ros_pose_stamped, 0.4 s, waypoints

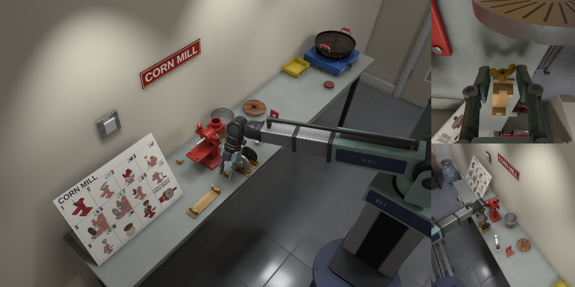R 303 -629 46, 31 2 -95, -13 99 -2, 36. Base. Camera 1062 -35 1275, -51 -44 -74, -65 76 0
pose: {position: {x: 0.3033, y: -0.6286, z: 0.0460}, orientation: {x: -0.066, y: 0.985, z: 0.001, w: 0.158}}
gripper: {position: 0.0362}
base: {forward: 0.0000, left: 0.0000, turn_left: 0.000}

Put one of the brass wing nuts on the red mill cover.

pose: {position: {x: 0.2988, y: -0.6378, z: 0.1350}, orientation: {x: -0.109, y: 0.991, z: -0.056, w: -0.044}}
gripper: {position: 0.0338}
